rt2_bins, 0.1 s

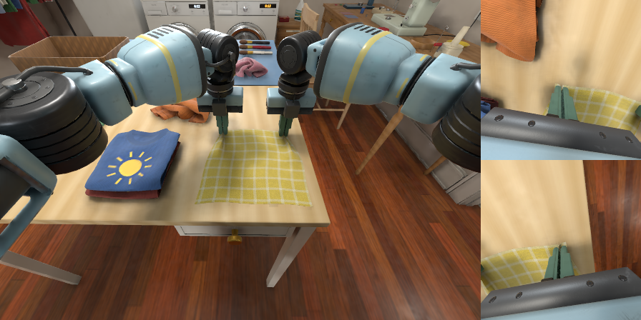R 664 -115 813, 0 -1 -100, -1 -100 1, 2. L 670 57 813, 0 0 -100, -1 -100 0, 2. Base. Camera 232 1 1170, 67 1 -74, 2 -100 0

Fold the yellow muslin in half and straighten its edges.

0 128 129 128 128 128 128 255 128 127 128 128 128 128 255 128 128 128
